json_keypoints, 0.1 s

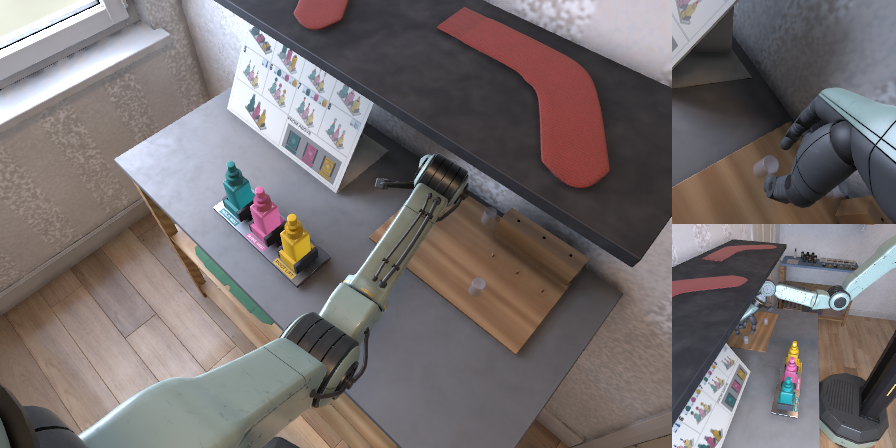R 718 305 74, 1 1 -100, 77 63 1, 26, tips 20 23 148, 20 85 150, 8 52 89, -13 48 79. Base. Camera 237 -91 888, 30 46 -83, 83 -56 -1
{"arm": {"points": [716.8, 303.7, 193.6, 700.1, 290.1, 73.3, 735.7, 319.2, 73.9], "thumb": [19.5, 23.3, 148.1], "index": [19.7, 84.5, 149.6], "middle": [7.9, 52.3, 88.9], "ring": [-13.4, 48.5, 79.1]}, "base": [0.0, 0.0, 0.000]}

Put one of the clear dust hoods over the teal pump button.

{"arm": {"points": [720.6, 301.2, 191.8, 705.4, 288.8, 71.5, 739.0, 316.6, 72.3], "thumb": [19.5, 25.3, 148.1], "index": [19.7, 83.5, 149.6], "middle": [8.0, 52.3, 89.9], "ring": [-13.4, 47.7, 80.1]}}
